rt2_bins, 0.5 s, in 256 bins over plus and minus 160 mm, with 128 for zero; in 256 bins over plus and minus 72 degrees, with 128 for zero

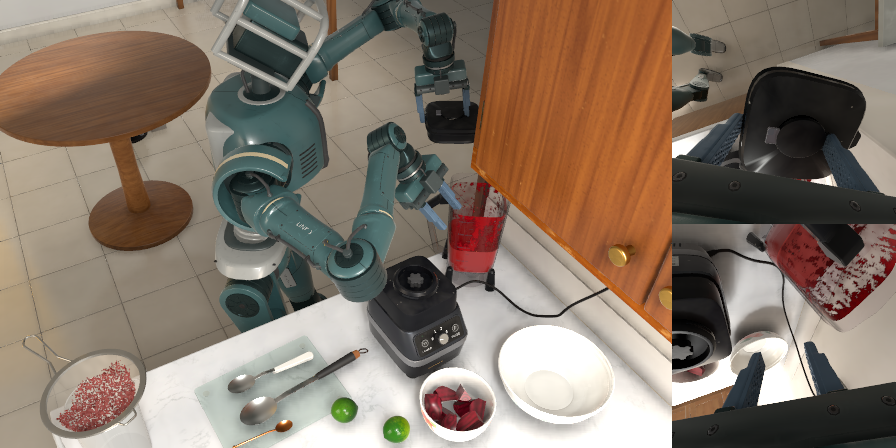R 430 -178 282, 62 -9 -78, 53 78 33, 46. L 428 110 341, 16 0 -99, 99 4 16, 90. Base. Camera 317 -1202 1165, -9 74 -67, 100 9 -3

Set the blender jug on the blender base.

0 113 170 132 109 124 159 148 128 128 128 128 128 128 93 128 128 128
